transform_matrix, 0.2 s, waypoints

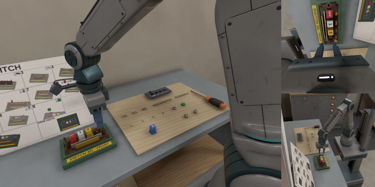R 426 225 950, 0 0 -100, 100 0 0, 30. Camera 14 280 1270, 77 -41 -49, -49 -87 -4
matrix: 0.004 1.000 0.000 0.426 1.000 -0.004 0.000 0.225 0.000 0.000 -1.000 0.950; gripper: 0.030

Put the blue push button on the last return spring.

matrix: 0.003 1.000 -0.001 0.409 1.000 -0.003 -0.003 0.176 -0.003 -0.001 -1.000 0.950; gripper: 0.032
